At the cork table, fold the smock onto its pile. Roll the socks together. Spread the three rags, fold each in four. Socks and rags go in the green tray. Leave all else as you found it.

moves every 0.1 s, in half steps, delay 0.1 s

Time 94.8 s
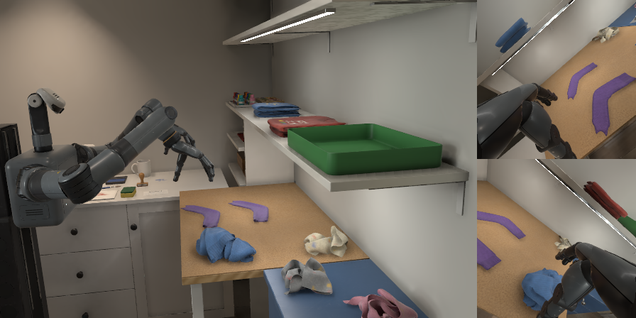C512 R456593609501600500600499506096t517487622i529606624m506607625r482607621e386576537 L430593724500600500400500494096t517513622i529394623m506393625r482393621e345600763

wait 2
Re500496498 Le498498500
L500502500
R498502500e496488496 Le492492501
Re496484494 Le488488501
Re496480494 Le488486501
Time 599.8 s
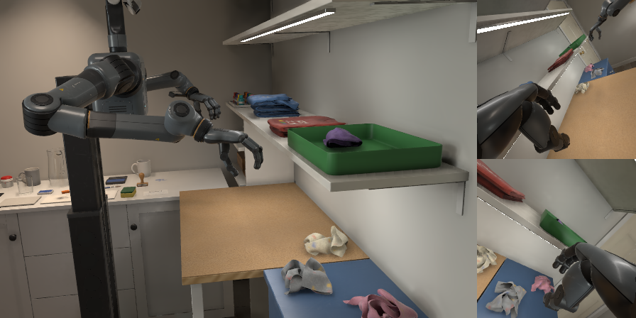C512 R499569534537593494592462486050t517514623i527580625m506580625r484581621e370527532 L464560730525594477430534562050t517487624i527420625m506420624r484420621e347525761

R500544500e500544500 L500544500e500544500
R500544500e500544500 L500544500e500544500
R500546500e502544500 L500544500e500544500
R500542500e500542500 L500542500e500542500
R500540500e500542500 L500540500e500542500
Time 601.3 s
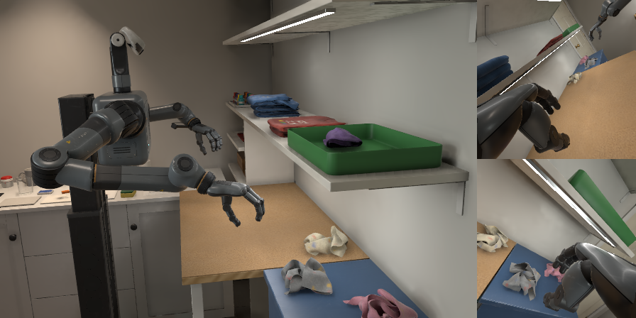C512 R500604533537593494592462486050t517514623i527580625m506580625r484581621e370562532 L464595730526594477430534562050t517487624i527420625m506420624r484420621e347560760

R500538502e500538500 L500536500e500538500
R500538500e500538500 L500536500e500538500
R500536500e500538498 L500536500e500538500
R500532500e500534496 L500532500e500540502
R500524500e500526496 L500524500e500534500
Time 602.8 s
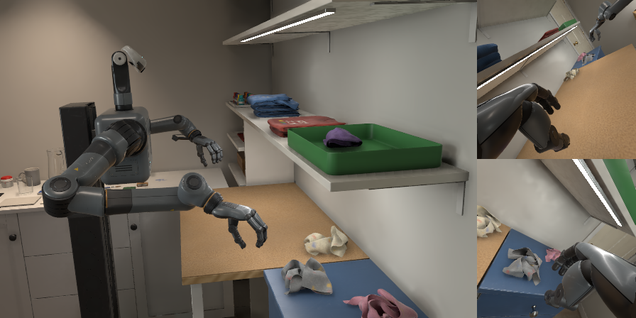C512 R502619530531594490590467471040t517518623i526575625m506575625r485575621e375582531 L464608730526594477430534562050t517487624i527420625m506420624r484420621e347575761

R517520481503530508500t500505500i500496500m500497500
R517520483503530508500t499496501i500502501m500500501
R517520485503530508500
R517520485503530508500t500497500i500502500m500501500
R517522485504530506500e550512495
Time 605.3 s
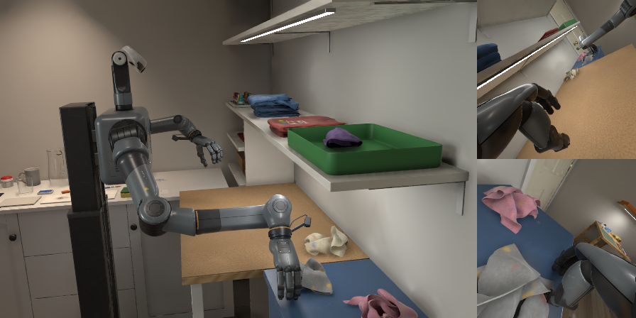C512 R526651517499600500506500400038t517520623i526574625m506574625r485574621e434604545 L464608730526594477430534562050t517487624i527420625m506420624r484420621e347575761

hold
hold
R500500500500502500500
R500502500
R500504500
hold
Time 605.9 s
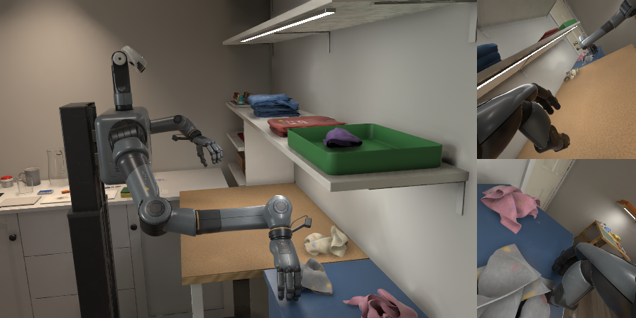C512 R526651517499600500505500400038t517520623i526574625m506574625r485574621e434604545 L464608730525594477430534562050t517487624i527420625m506420624r484420621e347575761

R500502500
R500504500
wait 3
R500502500
R500504500
hold
Ri500501500
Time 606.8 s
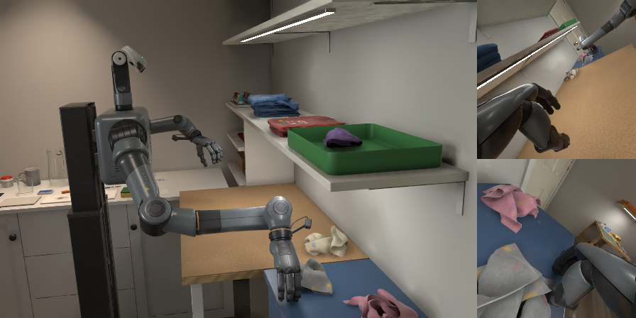C512 R526652517500600500506500400038t517520623i526574625m506574625r485574621e434604545 L464608730526594477430534562050t517487624i527420625m506420624r484420621e347575761

hold
hold
R500504500
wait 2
Rt500504500i500496500m500495500r500495500
hold
Rt500504500m500495500r500494500
R500506500t500504500i500495500m500495500r501494500
Rm500495500r501494500
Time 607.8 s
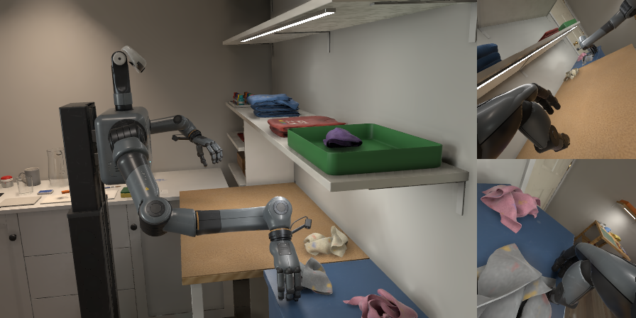C512 R526652517500600500505500400031t517523623i526572625m506569625r485569621e434605545 L464608730526594477430534562050t517487624i527420625m506420624r484420621e347575761

Rt500504500i500495500m500495500r501494500
R500504500t500504500i499494500m500495500r501494500
Rm500495500r501494500
R500506502t500504500i499494500m500495500r501494500
Rt500504500i499493499m500495500r501494500
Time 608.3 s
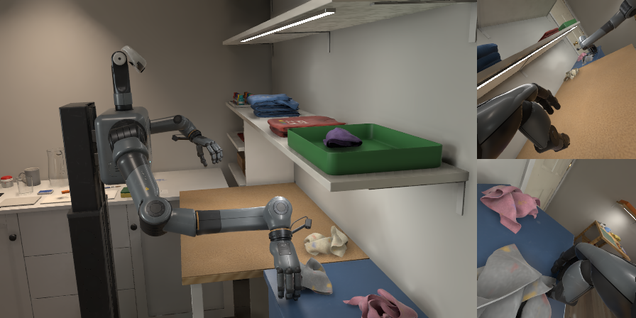C512 R527651517500600499505499400019t517528623i525567625m506561625r486559621e434604545 L464608730526594477430534562050t517487624i527420625m506420624r484420621e347575761

R500504502t500504500i499493499m500495500r501494500
Rt500504500i499493499m500495500r501494499
Rt500504500i500495500m500495500r501494499
Rt500505500i500496500m500495500r500495500
Rt500505500i500496500m500494500
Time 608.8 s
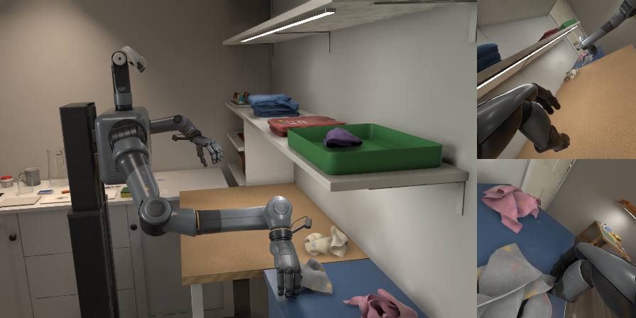C512 R527652518500600500506500400006t517533624i525558625m506553625r487550621e434605545 L464608730526594477430534562050t517487624i527420625m506420624r484420621e347575761

Rt500506500i500495500m500495500
R498506498t500506500i500495500
Rt500507499i500495500
R498506498t500508499i499495499
Rt500508499i499494499
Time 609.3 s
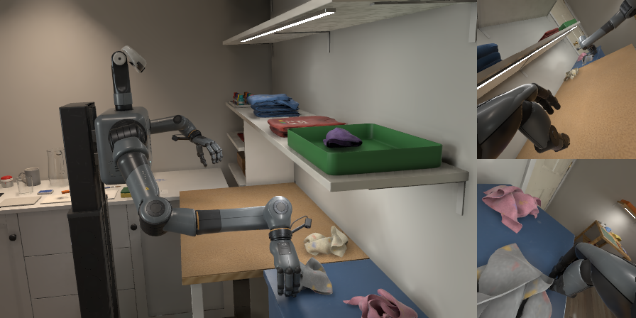C512 R527651518500600500506500400000t516538624i524553625m506548625r487548621e434605545 L464608731526594477430534562050t517487624i527420625m506420624r484420621e347575761

Rt500508499
R500506498t501510496m500497498
Rt503523491i499487495m500494496
R498504498t505533485i498481492m500491495
R498504498t506534484i498480491m500491495
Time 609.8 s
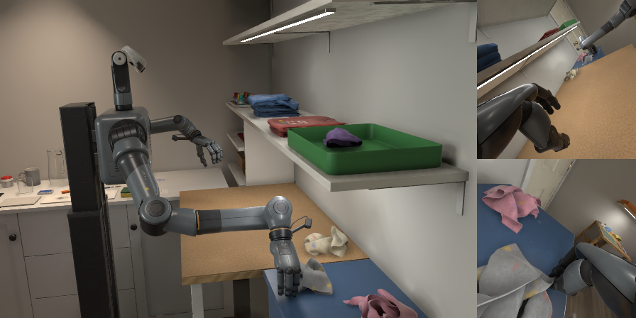C512 R527651518500600500506500400000t516541624i524551625m506547624r487548621e434605545 L464608730526594477430534562050t517487624i527420625m506420624r484420621e347575761

hold
Rt505532484
hold
hold
R500506500
hold
R500504500
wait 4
R500496500
R498492500498498500500
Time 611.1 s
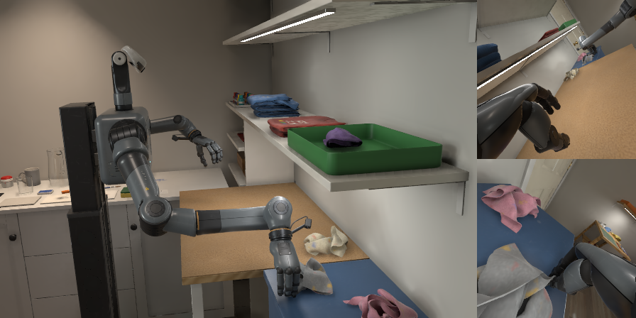C512 R526651518500600500506500400000t516543624i524552625m506546624r487548621e434605545 L464608730526594477430534562050t517487624i527420625m506420624r484420621e347575761

R498482500496496500500
R496472502496496500500
R494464504496494498500
R492460505494492498500
R490458505492488499500
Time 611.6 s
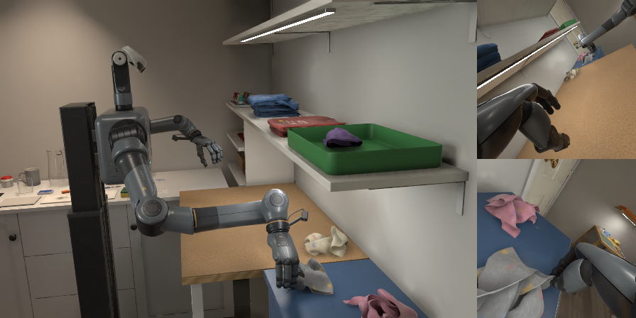C512 R525645518501600497510496401000t516543624i524552625m506546624r487548621e432604543 L464608730525594477430534562050t517487624i527420625m506420624r484420621e347575761

R488460505492486499500
R485462507490484497500
R485462509490484497500
R485466507490484497500
R487474507492486499500e475484480
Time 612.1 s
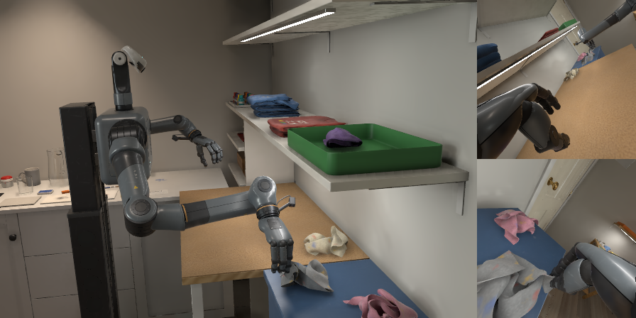C512 R522633520504599488524487404000t516543624i524551625m506547624r487548621e425602539 L464608730525594477430534562050t517487624i527420625m506420624r484420621e347575761

R491480507494488500500
R494486506496492500500
R496494502498496500500
hold
hold
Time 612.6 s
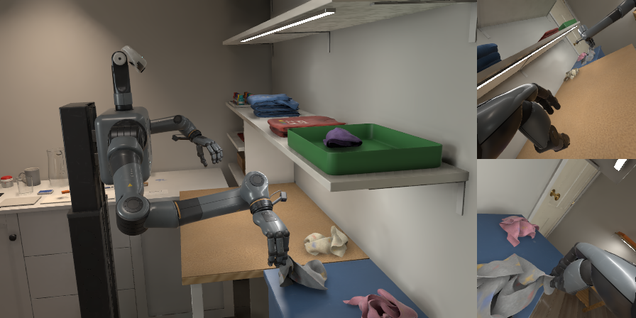C512 R520630521505598483532483407000t516543624i524551625m506547624r487548621e420599535 L464608730525594477430534562050t517487624i527420625m506420624r484420621e347575761

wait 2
R498498500
R496490502498496500500
R492480503496490498500
R486468505492486495500
R482458505490482495500
R480446507488478495500
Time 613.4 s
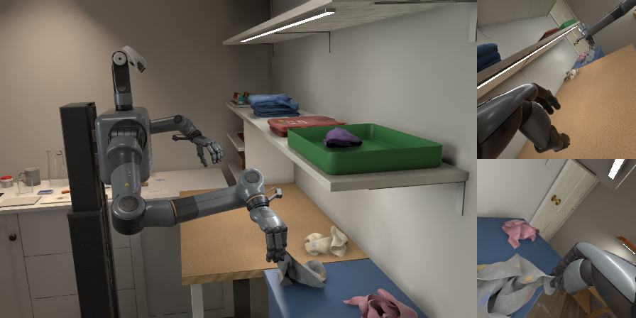C512 R518626522508598481537479410000t516543624i524551625m506547624r487548621e417597534 L464608730525594477430534562050t517487624i527420625m506420624r484420621e347575761

R477440508488474493500
R477436508487472491500
R478436506487474491500e447472482
R482436505487474489500e449474487
R488438505487472487500e450482495
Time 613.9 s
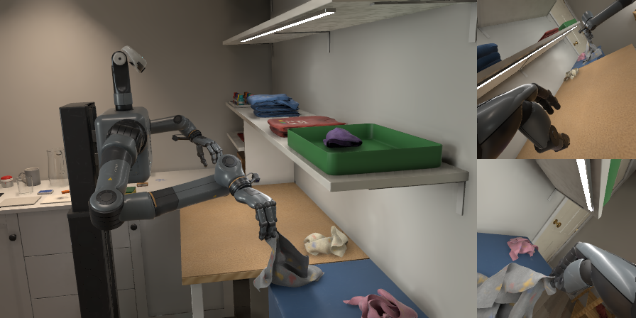C512 R513611523519594473554467422000t515543624i524551625m506547624r487548621e404591529 L464608730525594477430534562050t517487624i527420625m506420624r484420621e347576761

R490442503487474487500e452488499
R492444501487474487500e454492503
R492446501487474485500e453496507
R492448501487476483500e453500509
R494448502489476481500e455504513
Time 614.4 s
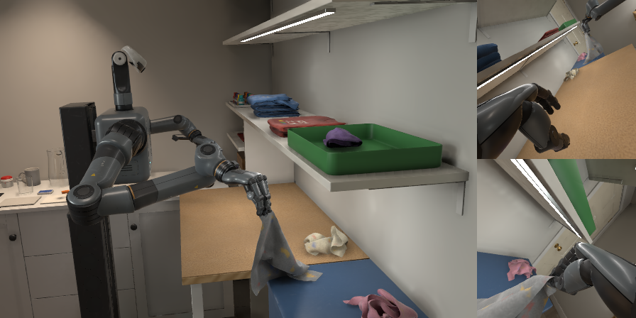C512 R511594524537587468566451443000t515543624i524550625m506547624r487548621e391587528 L464608730525594477430534562050t517487624i527420625m506420624r484420621e347575761

R496448500489474481500e459504513
R496448500489474481500e461504513
R494448500489476481500e465502514
R494444502491476481500e469498512
R496442502493474480500e473496508
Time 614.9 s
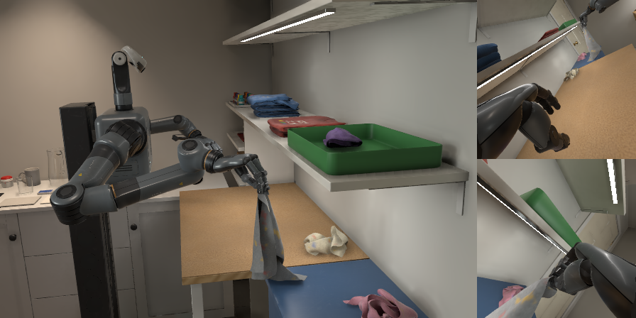C512 R510578525560574471567433468000t515543624i524550625m506547624r487548621e380588532 L464608730525594477430534562050t517487624i527420625m506420624r484420621e347575761

R498440502493474480500
R498440500495476480500
R500438502495474480500
R502440502497474482500
R502446502499478484500
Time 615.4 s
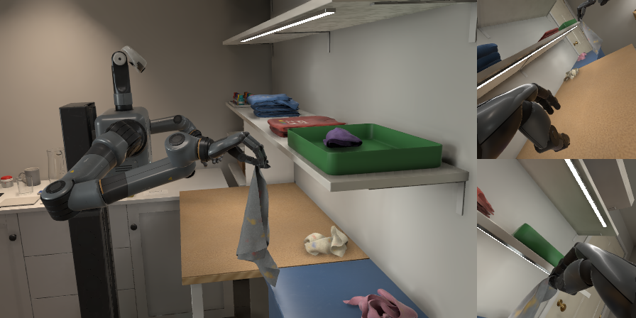C512 R510560526578560485559420488000t515543624i524550625m506547624r487548621e374584532 L464608730525594477430534562050t517487624i527420625m506420624r484420621e347576761

R502456504499482486500
R502466502499486488500
R502476502499490492500
R500488500500496496500
hold
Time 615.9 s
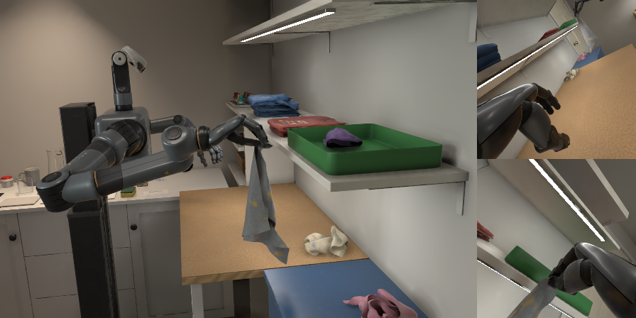C512 R511549528586551497551414499000t515543624i524550625m506547624r487548621e374578530 L464608730526594477430534562050t517487624i527420625m506420624r484420621e347576761

hold
hold
hold
hold
hold
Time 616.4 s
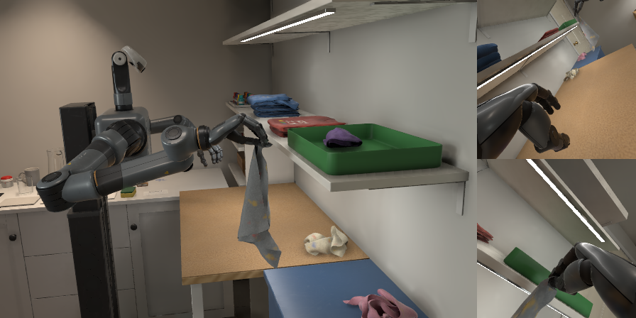C512 R510549528587550498550413498000t515543624i524550625m506547624r487548621e374578530 L464608730525594477430534562050t517487624i527420625m506420624r484420621e347576761

hold
hold
hold
B496500500
B485500500
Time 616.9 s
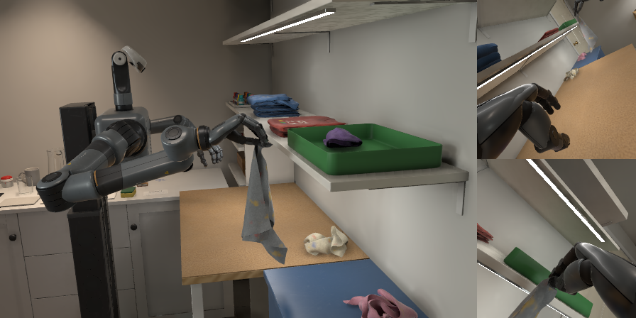C512 R510549528587550498550413498000t515543624i524550625m506547624r487548621e374578530 L464608730525594477430534562050t517487624i527420625m506420624r484420621e347576761

B471500500
B458500499
B449500499
B443500499
B440500499
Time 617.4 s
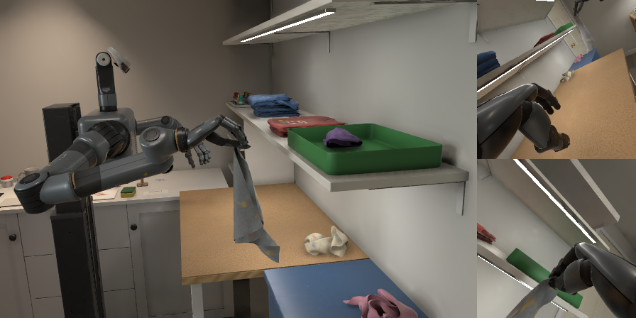C512 R494549525587550498550413498000t515543624i524550625m506547624r487548621e357578528 L447608728525594477429534562050t517487624i527420625m506420624r484420621e330576758

B442500499
B448500500
B457500500
B469500500
B484500500
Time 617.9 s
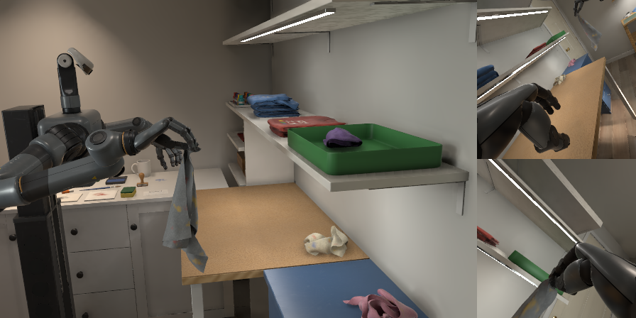C512 R463548521587550498550413498000t515543624i524550625m506547624r487548621e327578524 L417608724526594477430535562050t517487624i527420625m506420624r484420621e301576754

hold
hold
hold
R498498500
hold
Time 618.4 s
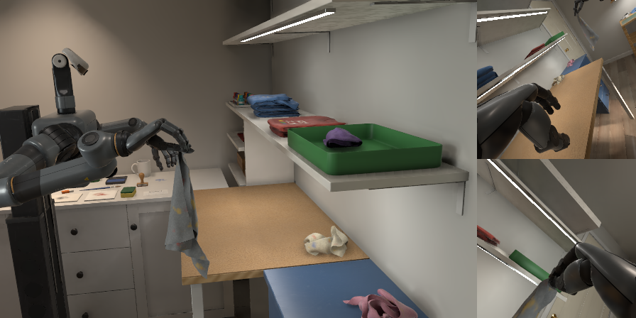C512 R461549521586550497550414498000t515543624i524550625m506547624r487548621e323578523 L414608723525594477430534562050t517487624i527420625m506420624r484420621e297576754

hold
hold
hold
hold
hold
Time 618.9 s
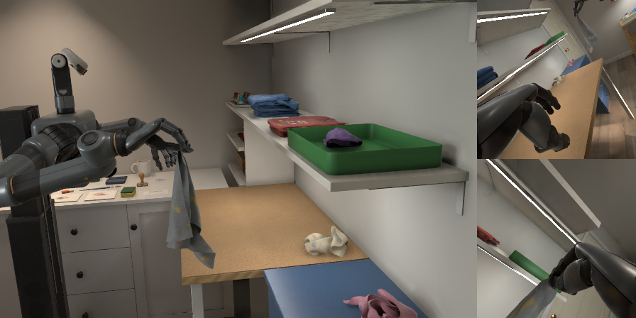C512 R460549521586550498550413498000t515543624i524550625m506547624r487548621e323578523 L414608723525594477430534562050t517487624i527420625m506420624r484420621e297576754

R498498502
R503500510500498500500 L502500500498500498500
R511500521500496500500 L504500500496500496500
R516500533500494500500 L506498500494500494500
R519498545500492502500 L506498498493500491500
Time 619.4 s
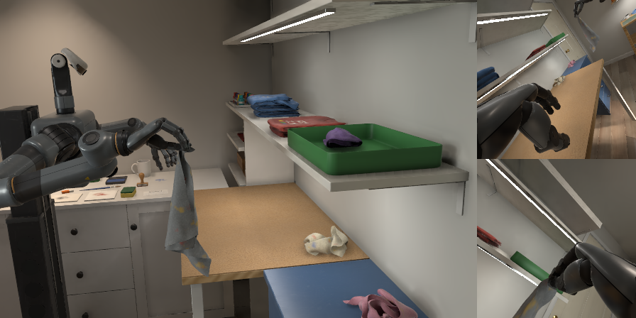C512 R461549523587550499550413499000t515543624i524550625m506547624r487548621e324579523 L414608723527593476430536562050t517487624i527420625m506420624r484420621e297577753

R522498558500490502500 L508498497491500489500
R525498568500488500500 L510498495489500487500
R525500574500486502500 L512496495489500487500
R525500574500486502500 L513498493489500487500
R523500574500486502500 L513498491489500487500
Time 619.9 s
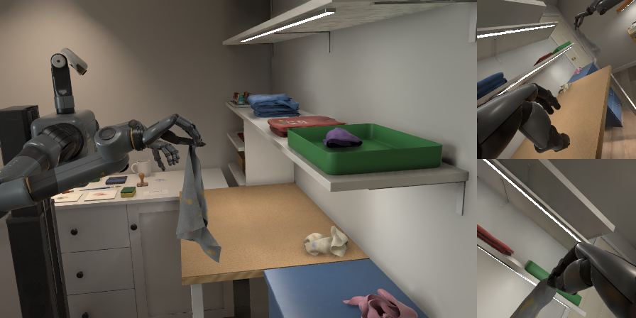C512 R467548539586551507551414504000t515543624i524550625m506547624r487548621e333580520 L417607722536587468434549558050t517487624i527420625m506420624r484420621e297583750

R519498573500486502500 L513498489489500487500
R517498573500488502500 L513498489491500487500
R515500575500488500500 L513498489491500489500
R511500577500486500500 L515498489489500489500
R507500577500488502500 L515498487489500489500
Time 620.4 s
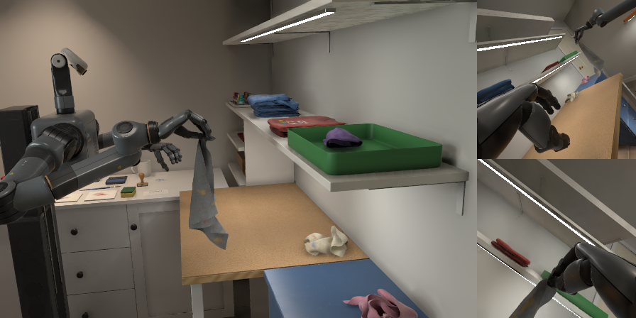C512 R473548560583552517551415511000t515543624i524550625m506547624r487548621e345581518 L421606719546579459441561552050t517487624i527420625m506420624r484420621e298591747

R505500577500488502500e540490495 L513498483491500489500e507520490
R505498577500488502500 L513498483493500489500e507518490
R505500577498488502500 L513498481491500489500e509522489
R503500576498488502500 L516498477491500489500
R503500574500488502500 L516500475493500489500
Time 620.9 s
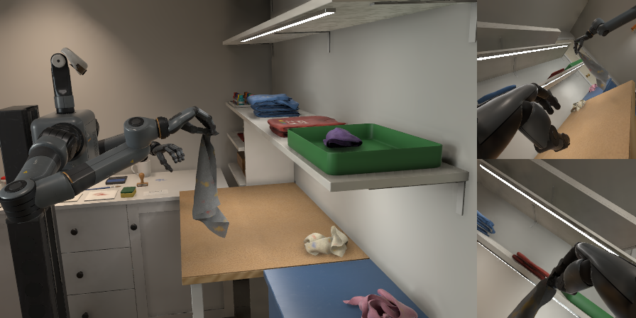C512 R474549582580554526551416517000t515543624i524550625m506547624r487548621e357580517 L425605714554570452448572546050t517487624i527420625m506420624r484420621e300597744

R503500576500488500500 L516498473493500489500
R503500578500488500500 L516498473491500491500
R501500578500488502500 L516498471491500491500
R501502578500488502500 L516500469493500491500
R499502576500488502500 L516500467493500491500
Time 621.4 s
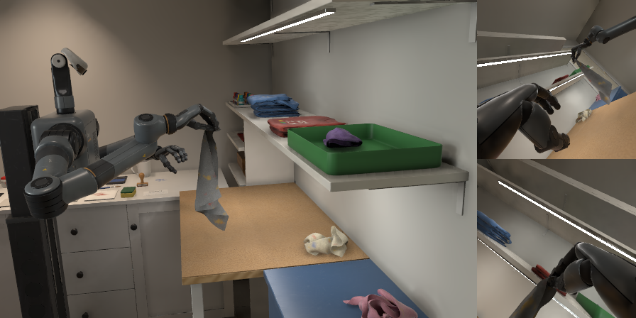C512 R475549603576555534550417523000t515543624i524550625m506547624r487548621e372578519 L429604706560560447455580540050t517487624i527420625m506420624r484420621e304604740

R499500576500488502500e559488516 L516498465493500491500e513516493
R497500576500488502500 L514498465495500492500
R498502566500490502500 L514498469494500494500
R498502554500492500500 L512500475494500496500
R497500540500494500500 L507500480496500496500
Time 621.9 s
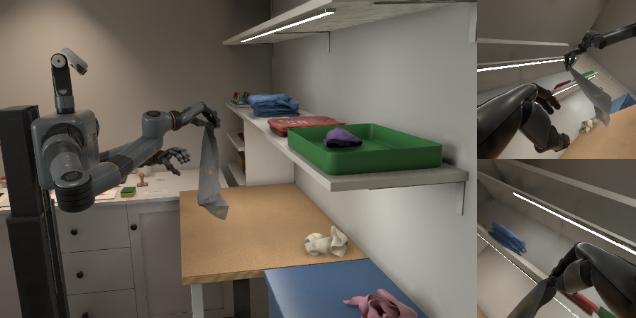C512 R474550624571557541549418528000t515543624i524550625m506547624r487548621e388577524 L434604697564552443461585535050t517487624i527420625m506420624r484420621e308608738

R496500528 L505500484
R497500516500498500500
hold
hold
hold
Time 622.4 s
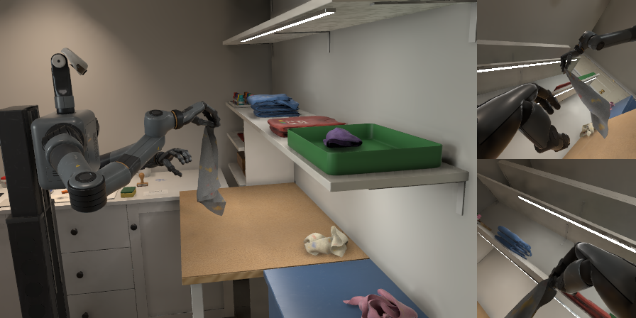C512 R474550631570557543549418530000t515543624i524550625m506547624r487548621e394579527 L435604694565550443463586533050t517487624i527420625m506420624r484420621e309610737

hold
hold
hold
hold
hold
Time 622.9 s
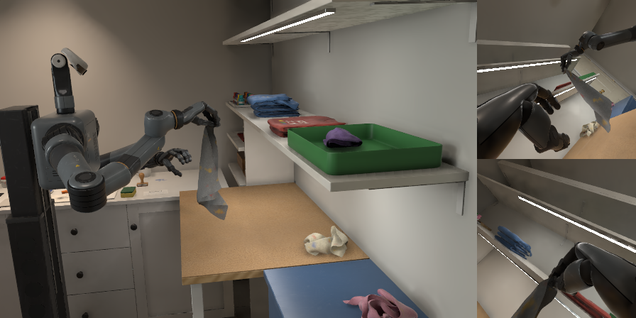C512 R474550630570557543549418530000t515543624i524550625m506547624r487548621e394579527 L435604694565550443463586533050t517487624i527420625m506420624r484420621e309610737

hold
hold
hold
hold
hold
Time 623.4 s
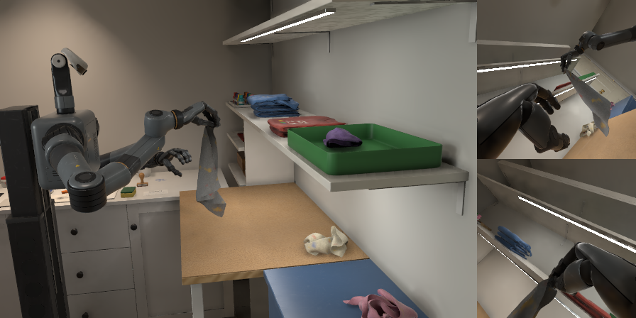C512 R474550630570557543549418530000t515543624i524550625m506547624r487548621e394579527 L435604694565550443463586533050t517487624i527420625m506420624r484420621e309610737

hold
hold
hold
hold
hold
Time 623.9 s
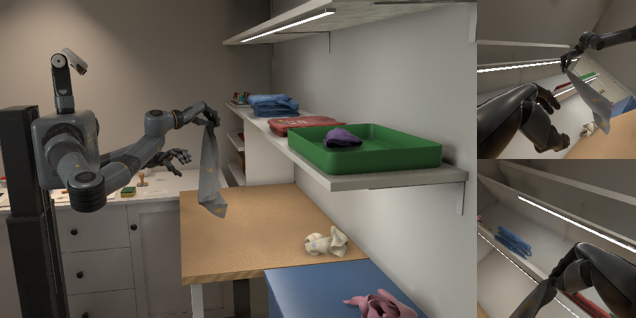C512 R474550630570557543549418530000t515543624i524550625m506547624r487548621e394579527 L435604694565550443463586533050t517487624i527420625m506420624r484420621e309610737

hold
hold
hold
hold
hold
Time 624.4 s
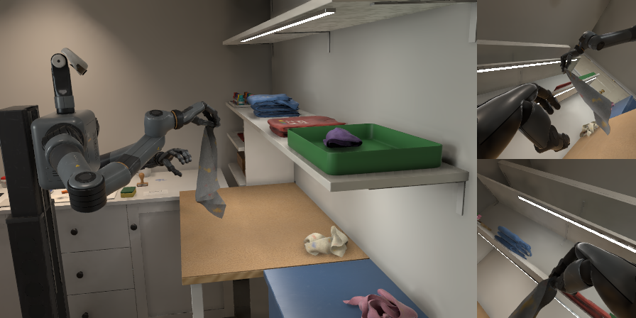C512 R474550630570557543549418530000t515543624i524550625m506547624r487548621e394579527 L435604694565550443463586533050t517487624i527420625m506420624r484420621e309610737

hold
hold
hold
hold
hold
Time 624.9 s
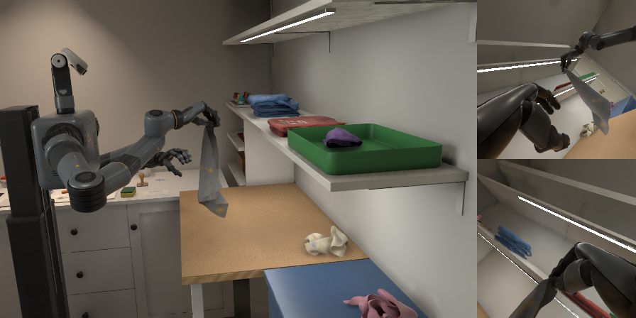C512 R474550630570557543549418530000t515543624i524550625m506547624r487548621e394579527 L435604694565550443463586533050t517487624i527420625m506420624r484420621e309610737

hold
hold
hold
hold
hold
